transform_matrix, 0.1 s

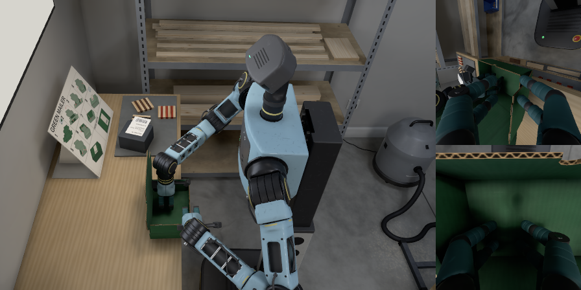R 372 -73 17, 0 0 -100, -6 100 0, 37, tips 19 -26 131, 19 28 131, -19 20 130, -19 -24 131. L 275 101 137, 7 -68 -73, -8 73 -68, 35, tips 19 25 131, 19 -26 131, -19 -26 131, -19 23 131. Base. Camera 270 917 1324, -6 -71 -70, -100 2 6
right matrix: -0.998 -0.063 -0.002 0.372 -0.063 0.998 0.000 -0.073 0.002 0.000 -1.000 0.017; gripper: 0.037; thumb: 0.019 -0.026 0.131; index: 0.019 0.028 0.131; middle: -0.019 0.020 0.130; ring: -0.019 -0.024 0.131
left matrix: -0.994 -0.083 0.067 0.275 -0.106 0.728 -0.677 0.101 0.008 -0.681 -0.733 0.137; gripper: 0.035; thumb: 0.019 0.025 0.131; index: 0.019 -0.026 0.131; middle: -0.019 -0.026 0.131; ring: -0.019 0.023 0.131
base: 0.000 0.000 0.000

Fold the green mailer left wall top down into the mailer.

right matrix: -0.998 -0.063 0.004 0.372 -0.063 0.998 -0.001 -0.073 -0.004 -0.002 -1.000 0.009; gripper: 0.035; thumb: 0.018 -0.023 0.131; index: 0.019 0.028 0.132; middle: -0.019 0.025 0.130; ring: -0.019 -0.026 0.131
left matrix: -0.978 -0.145 0.151 0.275 -0.209 0.671 -0.711 0.145 0.001 -0.727 -0.687 0.112; gripper: 0.034; index: 0.019 -0.025 0.131; middle: -0.019 -0.025 0.131; ring: -0.019 0.024 0.131
